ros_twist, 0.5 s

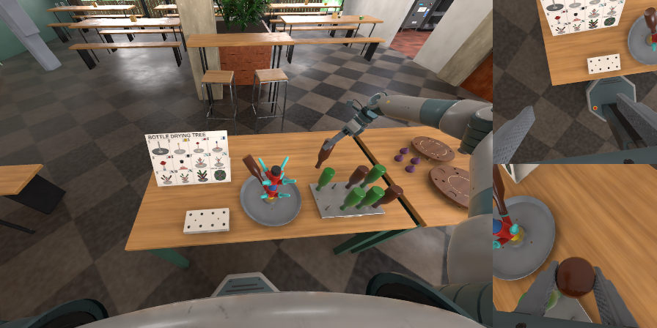R 698 -453 246, 8 44 -90, 68 -68 -27, 52. L 448 357 723, 0 0 -100, 0 -100 0, 128. Base. Camera 133 -7 819, 64 -4 -77, -7 -100 0

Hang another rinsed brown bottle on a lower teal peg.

right_twist: {linear: {x: 0.016, y: 0.177, z: 0.002}, angular: {x: 0.24, y: 0.66, z: -0.62}}
right_gripper: {position: 0.038}
left_twist: {linear: {x: -0.001, y: 0.002, z: 0.000}, angular: {x: 0.00, y: 0.00, z: 0.00}}
left_gripper: {position: 0.128}
cmd_vel: {linear: {x: 0.000, y: 0.000}, angular: {z: 0.000}}
